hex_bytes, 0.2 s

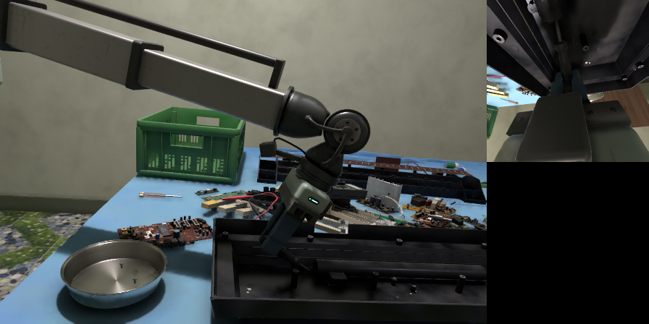R 68 279 539, -45 89 -3, 7 0 -100, 19. Camera 342, 2 26 97, 100 -8 0

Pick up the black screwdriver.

8107FA79E7F98E7801CEF
